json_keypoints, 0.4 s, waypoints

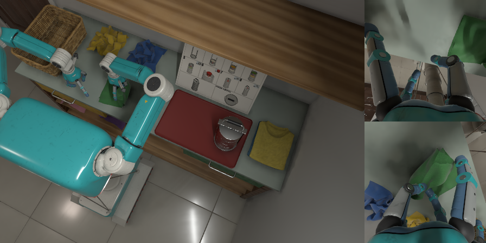R 417 -33 97, 1 0 -100, -13 99 0, 0, tips 0 -4 122, 75 0 122, 0 8 122, -76 0 122. L 345 167 107, 0 0 -100, 87 -50 0, 35, tips 0 24 123, 95 0 109, 0 -24 123, -95 0 109. Base. Camera -44 -583 1330, 31 14 -94, 40 -92 0
{"right": {"points": [416.4, -33.0, 216.8, 418.5, -43.1, 96.8, 415.9, -23.3, 96.8], "thumb": [0.0, -4.3, 121.8], "index": [75.4, 0.0, 122.0], "middle": [0.0, 8.4, 122.1], "ring": [-75.6, 0.0, 122.0]}, "left": {"points": [345.4, 167.0, 227.1, 368.5, 152.9, 107.0, 321.2, 180.2, 107.1], "thumb": [0.0, 23.6, 123.0], "index": [95.2, 0.0, 109.5], "middle": [0.0, -24.3, 123.0], "ring": [-95.3, 0.0, 109.4]}, "base": [0.0, 0.0, 0.000]}

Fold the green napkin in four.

{"right": {"points": [412.7, -13.7, 209.0, 415.2, -24.0, 89.1, 412.6, -4.2, 89.0], "thumb": [0.0, 18.6, 103.0], "index": [75.6, 0.0, 121.4], "middle": [0.0, -25.6, 91.7], "ring": [-75.3, 0.0, 122.1]}, "left": {"points": [345.4, 167.0, 227.1, 368.6, 152.9, 107.0, 321.0, 180.3, 107.1], "index": [95.8, 0.0, 109.1], "middle": [0.0, -24.3, 122.4], "ring": [-96.7, 0.0, 108.1]}, "base": [0.0, -0.1, 0.001]}
